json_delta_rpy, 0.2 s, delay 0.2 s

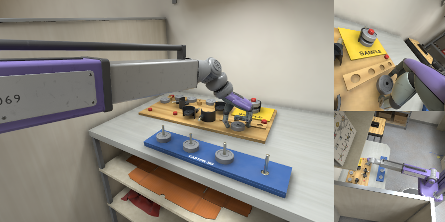R 823 -233 31, 0 0 -100, 48 -88 0, 33, tips 15 11 122, 15 82 123, 6 36 87, -9 31 78, -18 32 70. Base. Camera 167 -401 365, 74 55 -39, 57 -82 -7

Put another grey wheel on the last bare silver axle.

{"arm": {"grip": 0.27, "thumb": {"thumb_x": 0.0, "thumb_y": 2.0, "thumb_z": 0.0}, "index": {"index_x": 0.1, "index_y": -3.5, "index_z": 0.0}}}
